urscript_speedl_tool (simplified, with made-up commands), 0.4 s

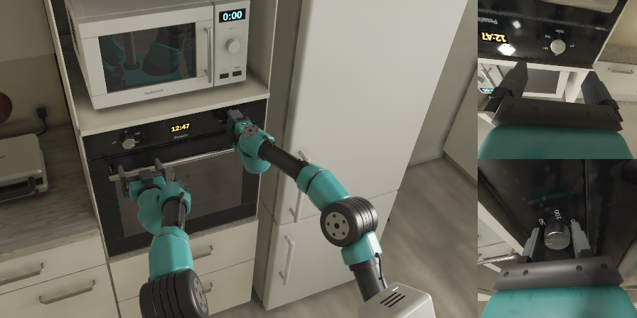R 17 962 1269, -38 0 92, -9 100 -3, 47. L -247 961 1024, -39 0 92, -92 -6 -39, 94. Camera 2201, 3 66 75, 100 -4 0

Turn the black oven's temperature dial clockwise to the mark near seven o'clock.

right: speedl(in_tool([0.000, 0.000, 0.000, 0.00, 0.00, 0.00]), a=5)
right: rq_move(233)
left: speedl(in_tool([0.000, 0.000, 0.000, 0.00, 0.00, 0.00]), a=5)
left: rq_move(0)
